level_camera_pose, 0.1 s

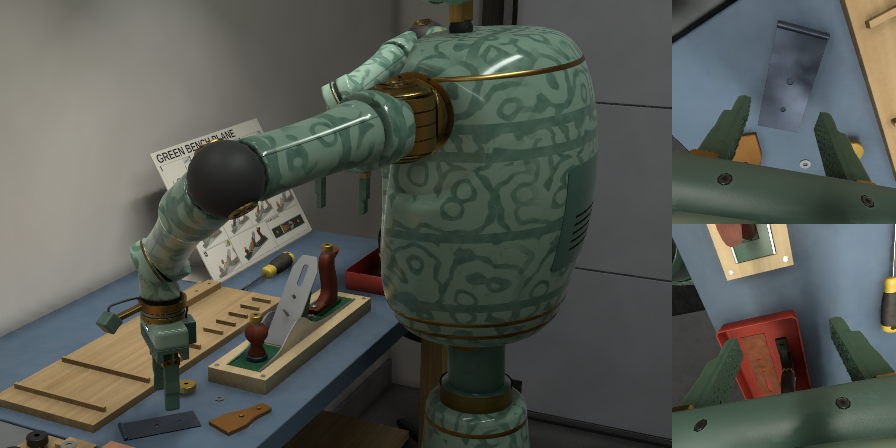R 12 543 1871, -1 100 0, -90 -1 44, 80. L -251 679 1341, -1 100 1, -38 -1 92, 59. Base. Camera 1616, 0 30 95, 100 0 0
R503636718499600500410499544080 L437670585499600501462499592059 B500500500

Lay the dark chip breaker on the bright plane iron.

L437676585499600501461499592059
